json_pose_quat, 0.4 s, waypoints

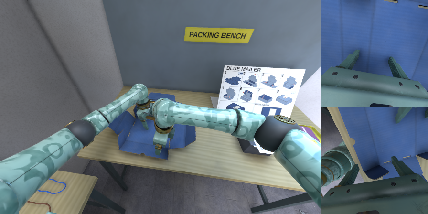R 411 57 940, 8 9 -99, 100 -7 7, 95. L 567 150 876, -2 -17 -99, -99 13 0, 84. Base. Head 9 43. Camera 136 14 1407, 72 12 -68, 16 -99 0
{"right": {"position": [0.411, 0.057, 0.940], "rotation": [0.006, -0.728, -0.683, -0.058], "gripper": 0.095}, "left": {"position": [0.567, 0.150, 0.876], "rotation": [0.063, 0.658, -0.748, 0.057], "gripper": 0.084}, "base": [0.000, 0.000, 0.000], "head": [0.164, 0.748]}

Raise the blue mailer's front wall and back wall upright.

{"right": {"position": [0.384, 0.134, 0.913], "rotation": [0.056, -0.720, -0.683, -0.110], "gripper": 0.089}, "left": {"position": [0.566, 0.151, 0.864], "rotation": [0.062, 0.658, -0.748, 0.061], "gripper": 0.085}}
